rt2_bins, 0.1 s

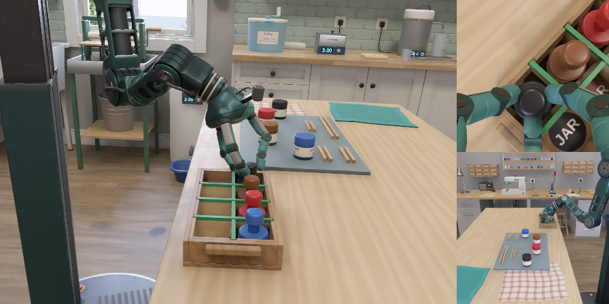R 303 -415 945, 22 -47 -85, -96 2 -27, 25, tips 0 -23 153, 19 11 154, -15 9 153. Base. Camera 36 -1094 1251, 30 89 -35, 95 -30 4

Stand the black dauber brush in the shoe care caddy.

0 128 128 128 128 128 128 205 128 127 128 128 128 128 127 129 128 128 128 128
